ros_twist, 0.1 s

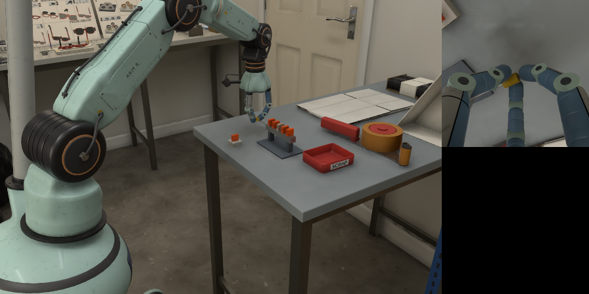R 556 204 55, 0 0 -100, 89 46 0, 10, tips 0 -14 147, 12 7 146, -10 7 147. Camera -118 -754 522, 44 78 -44, 86 -51 -4

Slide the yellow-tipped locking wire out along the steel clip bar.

twist: {linear: {x: 0.004, y: 0.059, z: 0.003}, angular: {x: 0.00, y: 0.00, z: 0.00}}
gripper: {position: 0.000}
thumb: {thumb_x: 0.000, thumb_y: 0.000, thumb_z: 0.000}
index: {index_x: 0.000, index_y: 0.000, index_z: 0.000}
middle: {middle_x: 0.000, middle_y: 0.000, middle_z: 0.000}
